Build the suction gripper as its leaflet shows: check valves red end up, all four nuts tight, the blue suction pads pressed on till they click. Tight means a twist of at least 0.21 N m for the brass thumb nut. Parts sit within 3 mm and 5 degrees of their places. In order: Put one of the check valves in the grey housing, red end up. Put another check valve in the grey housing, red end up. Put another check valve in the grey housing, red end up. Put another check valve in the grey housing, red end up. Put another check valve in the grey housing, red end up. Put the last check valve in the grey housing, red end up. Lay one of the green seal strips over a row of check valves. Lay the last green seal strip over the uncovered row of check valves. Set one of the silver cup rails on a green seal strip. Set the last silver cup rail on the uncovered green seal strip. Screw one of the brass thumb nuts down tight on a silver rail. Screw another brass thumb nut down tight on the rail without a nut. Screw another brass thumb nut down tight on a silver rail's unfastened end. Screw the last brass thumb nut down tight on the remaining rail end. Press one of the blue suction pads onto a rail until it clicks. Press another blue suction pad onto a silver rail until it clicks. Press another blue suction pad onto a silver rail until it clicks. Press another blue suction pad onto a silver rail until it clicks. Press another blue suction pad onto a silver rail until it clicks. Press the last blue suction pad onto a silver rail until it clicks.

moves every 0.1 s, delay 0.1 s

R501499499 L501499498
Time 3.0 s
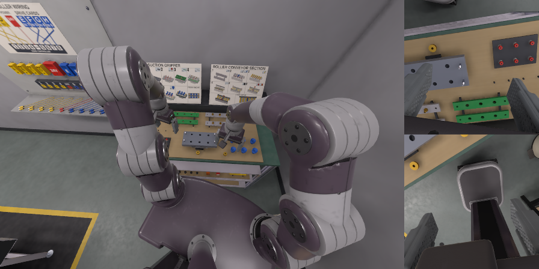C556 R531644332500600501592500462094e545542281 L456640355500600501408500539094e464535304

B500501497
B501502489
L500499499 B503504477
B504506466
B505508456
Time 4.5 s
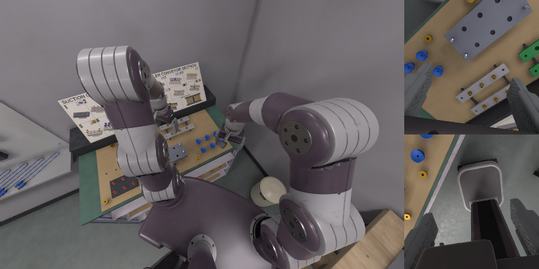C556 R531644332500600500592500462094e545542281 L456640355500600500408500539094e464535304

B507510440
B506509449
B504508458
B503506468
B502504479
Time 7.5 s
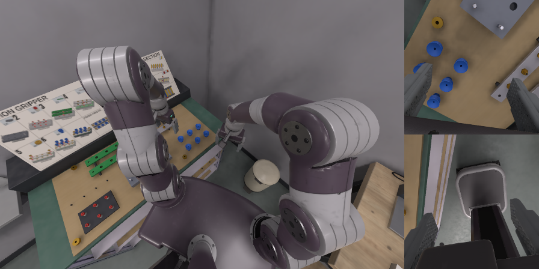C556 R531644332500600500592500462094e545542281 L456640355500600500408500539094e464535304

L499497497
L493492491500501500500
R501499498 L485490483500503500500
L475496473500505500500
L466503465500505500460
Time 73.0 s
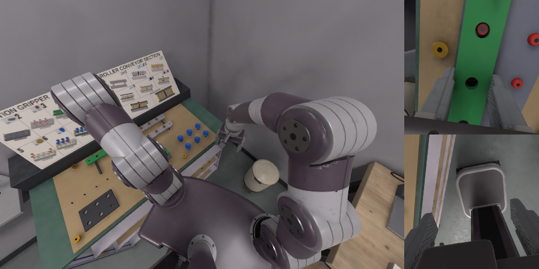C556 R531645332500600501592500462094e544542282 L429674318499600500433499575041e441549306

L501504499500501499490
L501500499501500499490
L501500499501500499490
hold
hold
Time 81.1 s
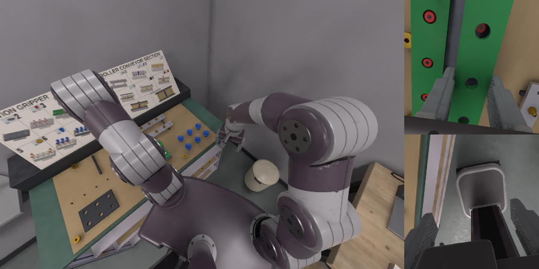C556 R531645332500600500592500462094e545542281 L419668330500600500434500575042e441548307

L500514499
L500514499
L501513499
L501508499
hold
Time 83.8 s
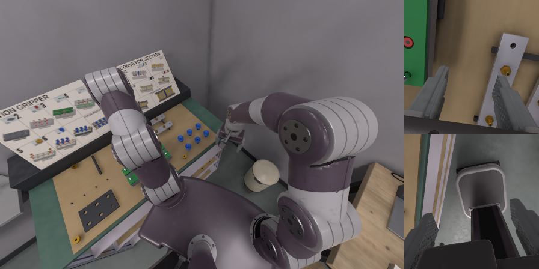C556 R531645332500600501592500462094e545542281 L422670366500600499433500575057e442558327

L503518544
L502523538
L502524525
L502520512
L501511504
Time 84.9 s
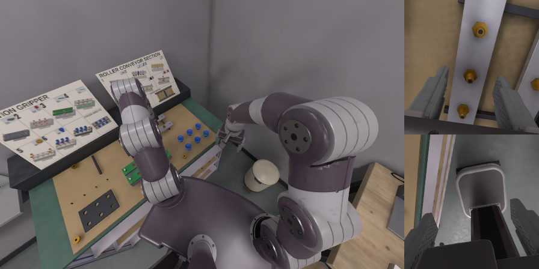C556 R531645332500600500592500462094e545542281 L423683383500600500433500575057e441574340

L501515499
L501513498
L501507499
L501502499
hold
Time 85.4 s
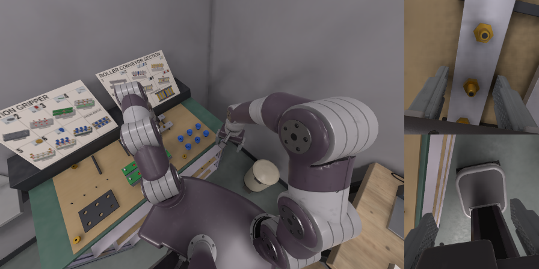C556 R531645332500600500592500462094e545542281 L424690383500600500433500575057e441578342

L500498498500500500460
L500498499500500500460
L500499499500500500460
L501499499500500500490
L501499499500500500490
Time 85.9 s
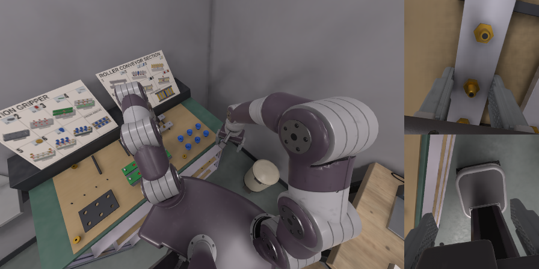C556 R531645332500600500592500462094e545542281 L424690383500600500433500575044e440578342

L501499499500500500490
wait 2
L500488498
L500476497
L501463489
L503456479
L504457468
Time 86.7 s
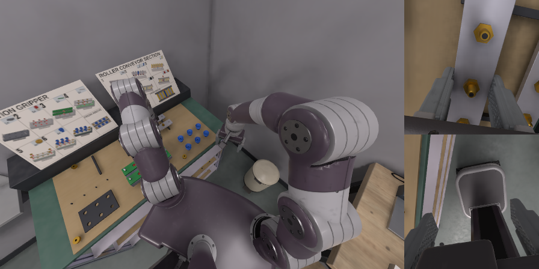C556 R531645332500600500592500462094e545542281 L424679379500600500434500575044e443566335

L505464459
L506472452
L505478449
L506483447
L506487446
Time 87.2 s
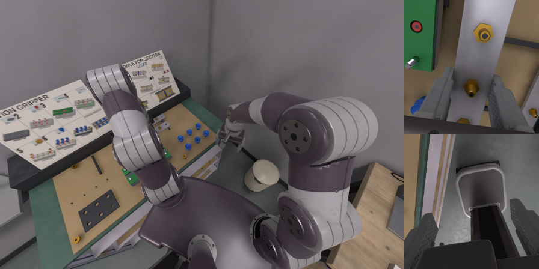C556 R531645332500600500592500462094e545542281 L426663357500600501434499575044e447549316

L506491445
L507494444
L507498445
L506503449
L505509461e497498489
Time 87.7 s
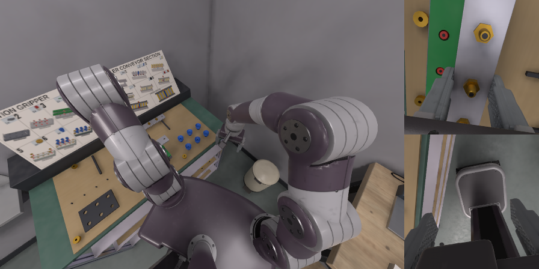C556 R531645332500600500592500462094e545542282 L429661328500600501434499575044e450542299

L504512474e493502498
L502508487e495503501
Le499501500
L501498498
hold
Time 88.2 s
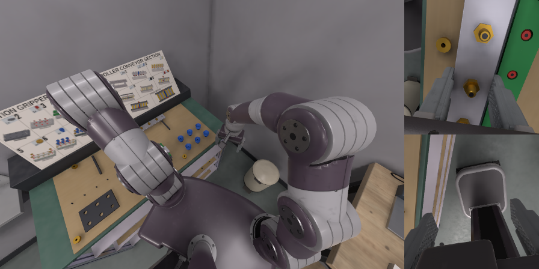C556 R531645332500600500592500462094e545542282 L430665318500600500433500575044e449543299

hold
hold
hold
L500502500
L500505500
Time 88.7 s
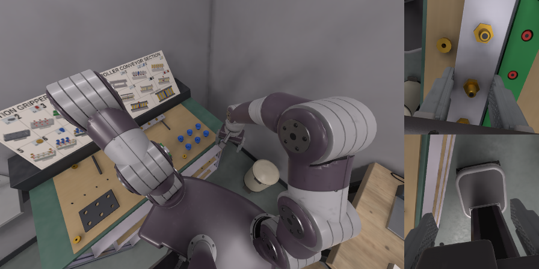C556 R531645332500600501592500462094e545542282 L430666318500600500433500575044e448544300

L500505500
L501505499
L501507499
L500511499
L500511499
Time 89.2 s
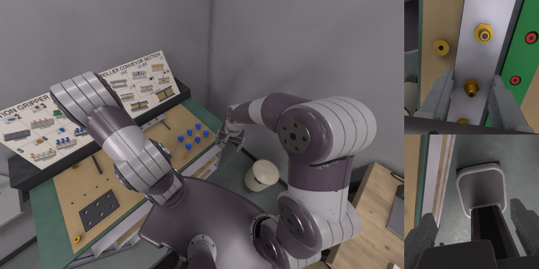C556 R531645332500600501592500462094e545542282 L429671318500600500434500575044e444547303

L501510499
L501505499
hold
L501499499
hold
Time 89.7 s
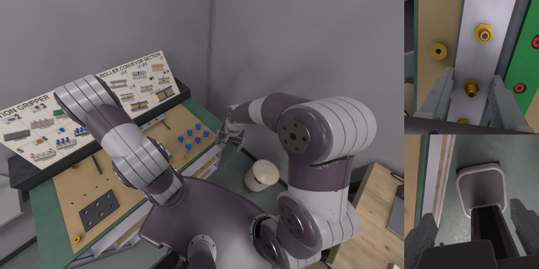C556 R531645332500600501592500462094e545542282 L430674318500600500434500575044e442549305

L500500500500500500510
L500500500500500500506
hold
hold
hold
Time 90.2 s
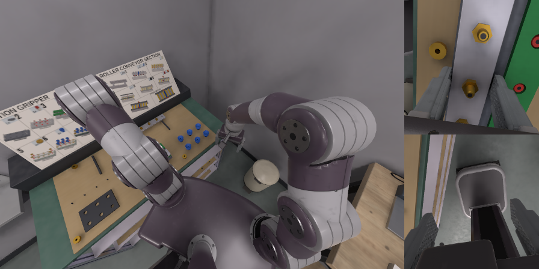C556 R531645332500600500592500462094e545542282 L429674318500600500433500575050e442550305

hold
L501488499
L500478502
L497473514
L493474528500500500507
L489481539
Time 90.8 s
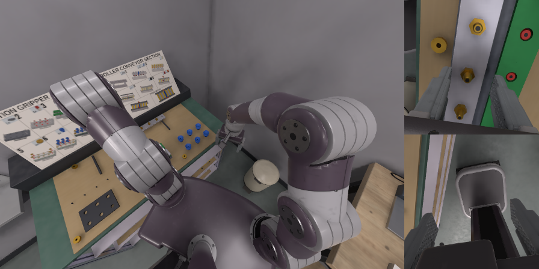C556 R531645332500600501592500462094e544542282 L428665323499600500433500575052e448544302

L487490546
L487497549
L487501549
L487503548
L487505548
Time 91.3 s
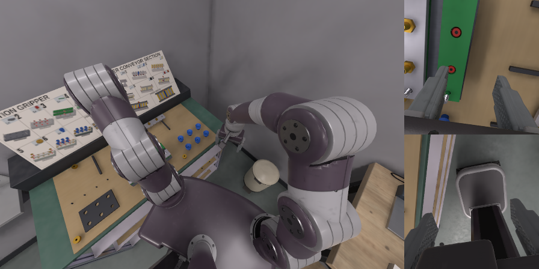C556 R531645332500600501592500462094e545542282 L421662348500600499433501575057e444549316

L487508548
L487509548501501500500
L487511547
L487513547
L487515546
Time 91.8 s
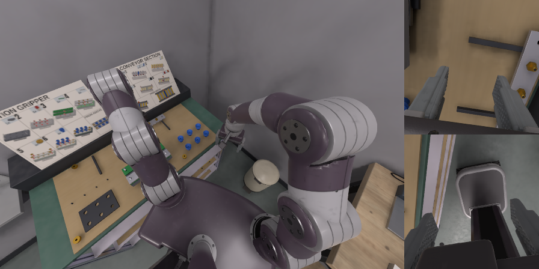C556 R531645332500600501592500462094e545542281 L414667375500600499434501575057e438564332

L488517545
L489521542
L490524537
L493523526
L496520514
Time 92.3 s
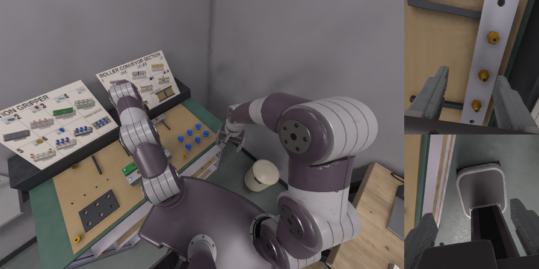C556 R531645332500600501592500462094e545542281 L408678397500600499434501575057e434586345

L498511506
L500503501
hold
hold
hold
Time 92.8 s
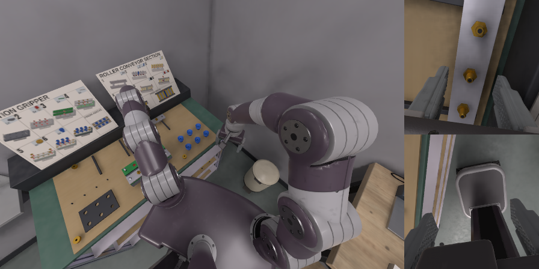C556 R531645332500600500592500462094e545542281 L407683400500600500434500575057e433590346

L501506499
L502512498
L501515498
L501513499
L501508499
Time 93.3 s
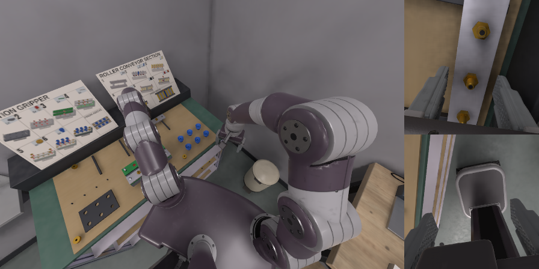C556 R531645332500600500592500462094e545542281 L408688400500600500434500575057e433594347

hold
hold
L500498498501500500460
L500498498501500500460
L501499498500499500460
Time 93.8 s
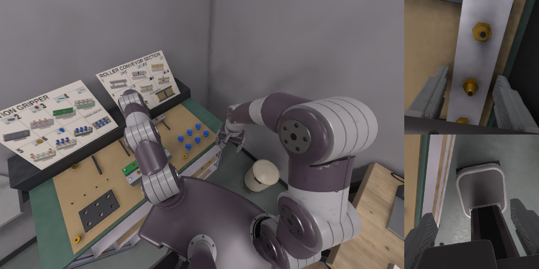C556 R531645332500600500592500462094e545542281 L408690400500600500434500575043e433594347

L501499499500500500490
L501499499500500501490
L500499499500500501490
hold
hold
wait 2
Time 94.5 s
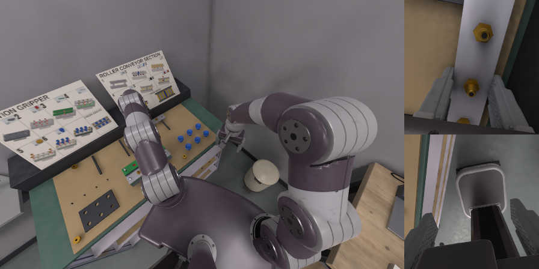C556 R531645332500600500592500462094e545542281 L408690400500600500434500575044e433594347

L501488497
L502478493
L504470480
L507468464
L509469454
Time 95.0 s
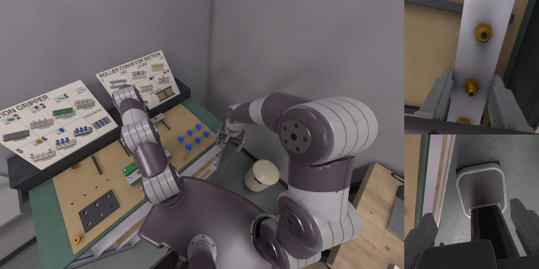C556 R531645332500600500592500462094e545542281 L409680391499600501434499575044e435579341

L509473451
L509477450499500499500
L509479449
L510481448
L510482447
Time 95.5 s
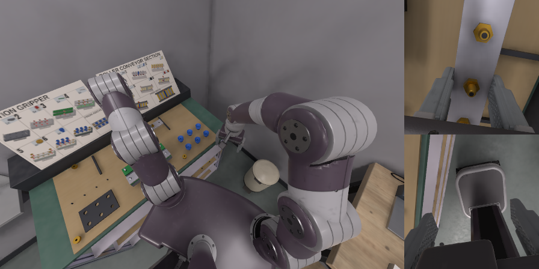C556 R531645332500600500592500462094e545542281 L414668365500600501434499575044e438558325

L510484446
L510486446
L510489447
L510493450
L508500461
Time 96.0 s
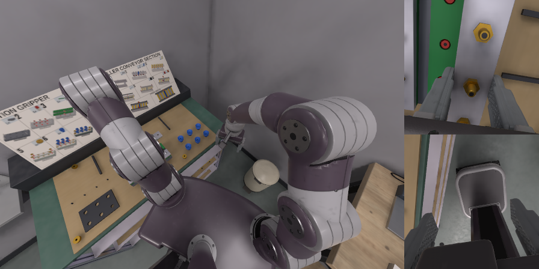C556 R531645332500600500592500462094e545542282 L418663337500600501434499575044e443547307

L505506473
L502505486
hold
L501498499
hold
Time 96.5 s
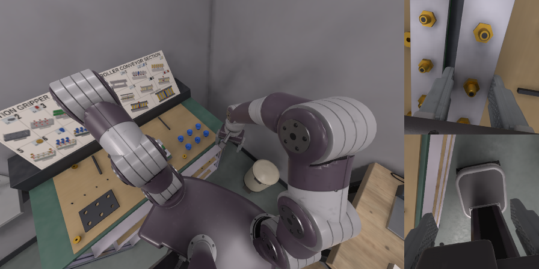C556 R531645332500600500592500462094e545542282 L419665330500600500434500575044e443547305

hold
hold
hold
L501502500
L501505500
L501505499
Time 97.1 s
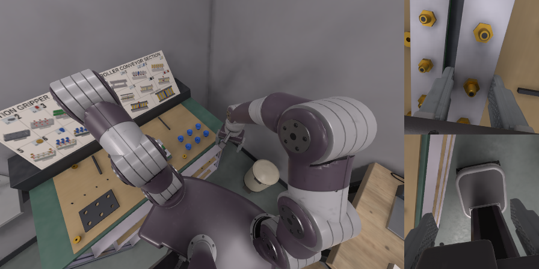C556 R531645332500600501592500462094e545542282 L419666330500600500434500575044e442548306

L501505499
L500507499
L500511499
L500512499
L500510499
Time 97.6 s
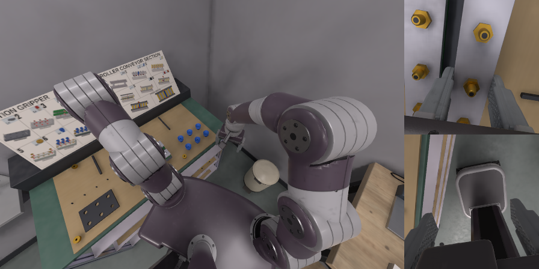C556 R531645332500600501592500462094e545542282 L419672330500600500434500575044e439551309

L501505499
hold
hold
L501500499500499500510
L500500499500500500506
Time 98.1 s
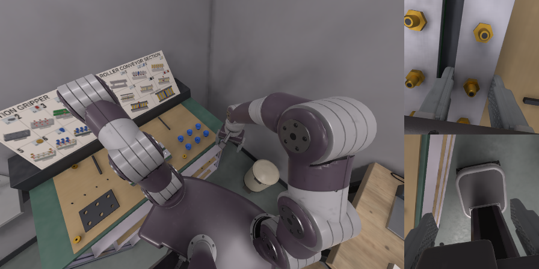C556 R531645332500600501592500462094e545542282 L419674330500600500434500575049e438552310

L500500499500500500500
L501499499
hold
hold
hold
L501487499
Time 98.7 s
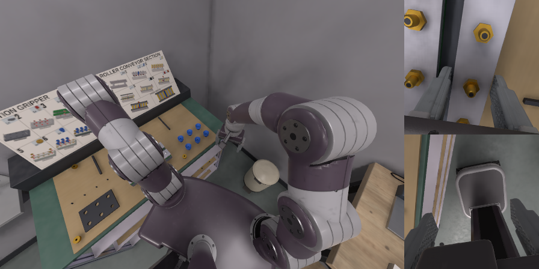C556 R531645332500600500592500462094e545542282 L419674330500600500433500575050e438552310

L501474499
L501469499
L501472499
L500483499
L500494500
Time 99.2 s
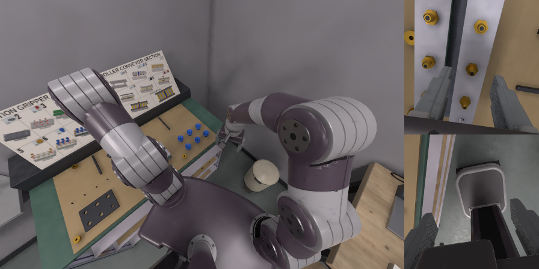C556 R531645332500600501592500462094e544542282 L419661330500600500433500575050e444545303

hold
hold
hold
B494503499
B485508497
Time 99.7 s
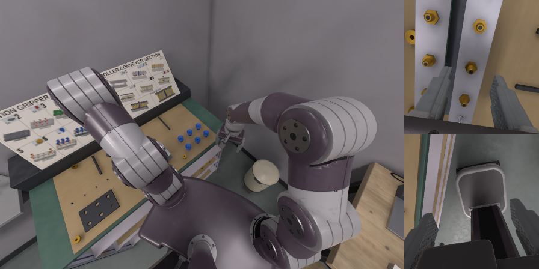C556 R531645332500600500592500462094e544542281 L419661330500600500433500575050e444545302

B474513496
B464518495
B456522493
B450525492
B446528491
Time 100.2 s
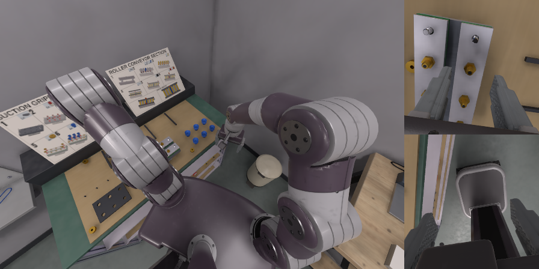C556 R531645332500600501592500462094e544542281 L419661330500600500433500575050e444545303

B444529491
B443529491
B445528491
B449525492
B456522493
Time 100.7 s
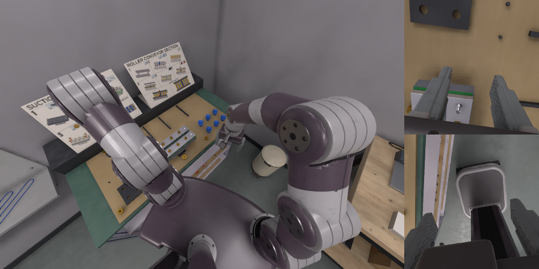C556 R531645332500600501592500462094e546542282 L420661330500600500433500575050e446545304

B464519494
B473514496
B483508498
hold
hold
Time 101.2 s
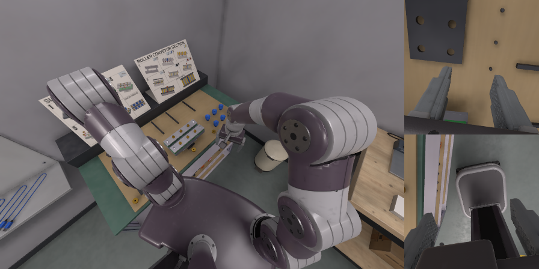C556 R532645333500600501592500462094e546542283 L420661331500600500433500575050e446545304

L503499501
hold
hold
hold
hold
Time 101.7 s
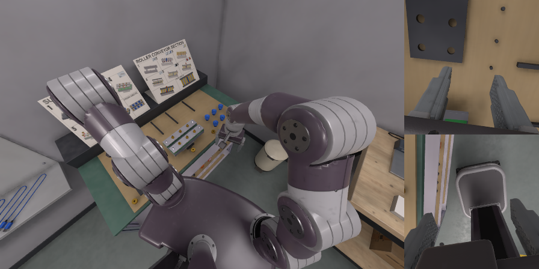C556 R531645332500600500592500462094e545542282 L419661330500600500433500575050e445545303

hold
hold
hold
L499496490500485500500
L498494479500469500494
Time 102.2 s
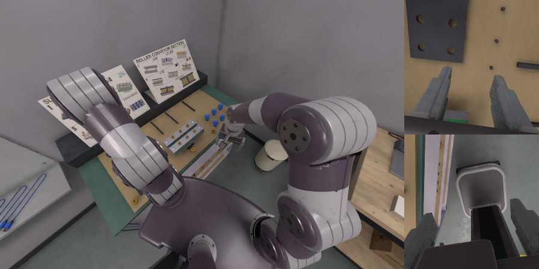C556 R531645332500600500592500462094e545542282 L419661328500600500427500568050e445544302

L499498472500459500500
L499504468500452500500
L497508467499449500500
L497510466499448500500
L498511466499448500500
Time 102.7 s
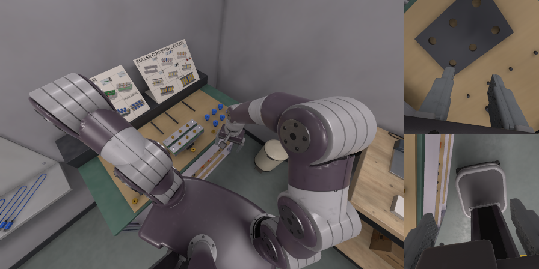C556 R531645332500600500592500462094e545542282 L417663312500600501401501486044e443544295

L498512466499448501500
L498514466499448501500
L498515466499448500500
L498516466499449500500
L498517466499449500500
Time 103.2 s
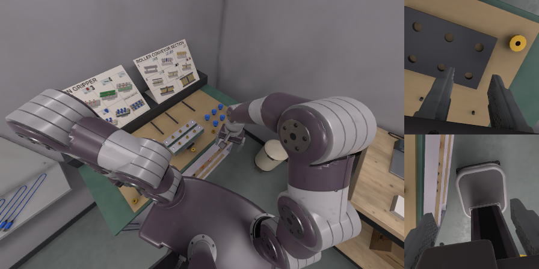C556 R531645332500600500592500462094e545542282 L415672294500600501457501410044e435548288

L498519466499448500500
Re500500501 L498521468499450500500e481517481
Re500499500 L499521474499460500500e487520484
Re500499500 L500520480499471500500e492519488
L501512489499484501500e495511494
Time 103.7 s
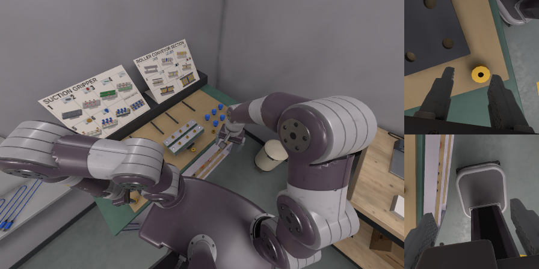C556 R531645332500600501592500462094e545542282 L414683279501600501536500407044e428557278

L501504496499495501500e497503499
Le498500501
hold
hold
Re500499500 L500506497e499507499
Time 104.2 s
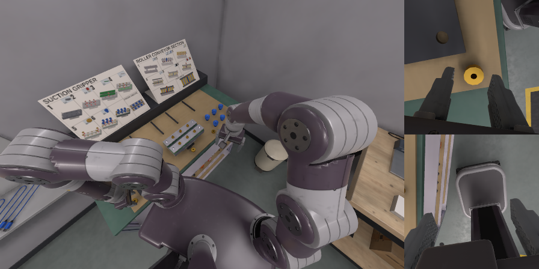C556 R531645332500600501592500462094e545542282 L414684278500600500540500408044e427558278

Re500499501 L499514496e498515497
Re500500502 L499517497e497518498
Re499500501 L500516499e498516499
L501509499
hold
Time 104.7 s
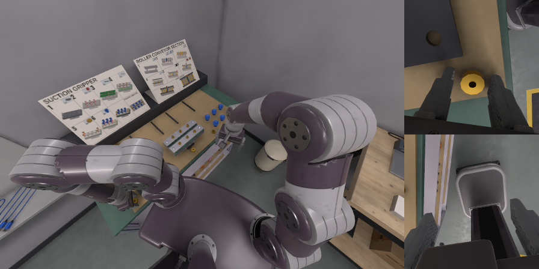C556 R531645332500600501592500462094e545542282 L413692277500600500540500408044e426566277

hold
L501499500500500500460
L501499500500500500460
L501499500500500500473
hold
